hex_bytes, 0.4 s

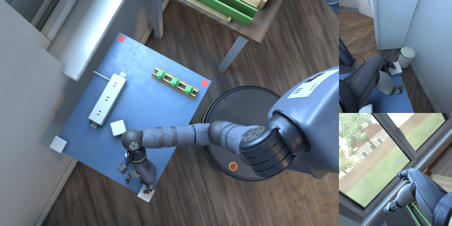R 258 882 568, -98 10 -18, -19 -13 97, 96, tips 15 -12 123, 21 106 124, 4 106 125, -13 107 122, -28 104 102. L -110 1179 -154, -42 71 -56, -86 -12 49, 38, tips 15 -10 124, 15 -83 125, 6 -44 74, -10 -40 66, -21 -40 59. Base. Camera 1210, 1 99 10, 100 -1 0

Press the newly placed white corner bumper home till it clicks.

7E380E7C87FF80D80500080080080080080080080080080080080080080080080073B7F18B38028037F99B4800800800800800800800800800800800800800800800800800800
